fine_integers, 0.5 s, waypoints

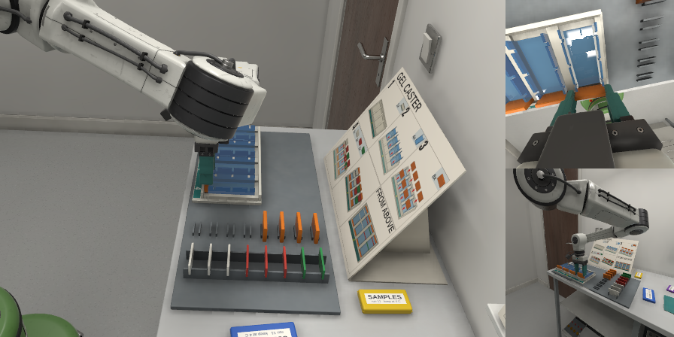R 616 111 66, -1 -8 -100, 0 -100 8, 55. Base. Camera 686 -802 707, 3 82 -57, 100 0 5
61581,11103,6627,30620,-68,-106,5505,0,0,0

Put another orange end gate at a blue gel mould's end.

61562,10816,5966,31405,-83,-82,4906,-3,8,2
